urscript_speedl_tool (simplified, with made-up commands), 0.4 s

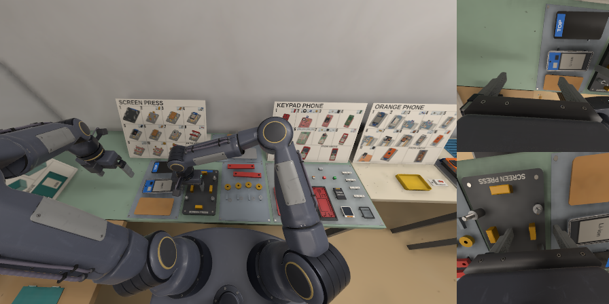R -163 638 296, 0 100 -1, -100 0 4, 84. L -441 522 303, 0 100 0, 100 0 -3, 110. Base. Camera 665, 0 79 62, 100 0 0

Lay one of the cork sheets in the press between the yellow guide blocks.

right: speedl(in_tool([-0.016, -0.013, -0.076, -0.02, -0.01, 0.09]), a=5)
right: rq_move(59)
left: speedl(in_tool([0.000, 0.000, 0.000, 0.00, 0.00, 0.00]), a=5)
left: rq_move(0)
set_base([0.000, 0.000, 0.000])
